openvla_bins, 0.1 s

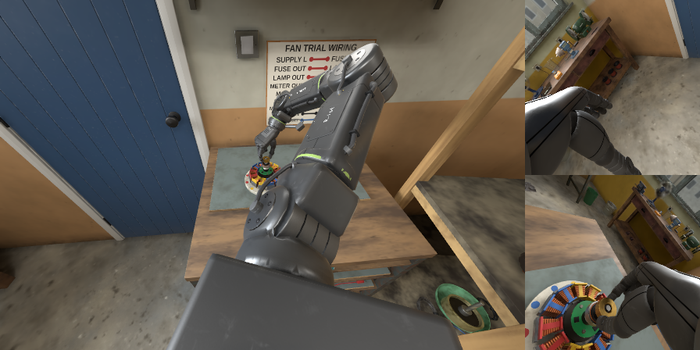R 13 -63 685, 0 73 68, -82 39 -42, 14, tips 12 21 104, 13 56 106, 5 38 52, -9 36 47, -18 35 42. L -505 398 70, 0 73 68, 97 18 -19, 81, tips 13 10 103, 18 -89 104, 3 -90 105, -11 -90 102, -24 -88 86. Base. Head -75 43. Camera 1405, 0 -73 -68

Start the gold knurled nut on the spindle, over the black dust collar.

128 128 128 128 128 128 0 128 128 128 128 128 128 128 128 128 128 128 128 128 128 128 128 128 128 128 128 128 255 128 128 128 128 128 128 128 128 128 128 128 128 128 128 128 128 128 128 128 128
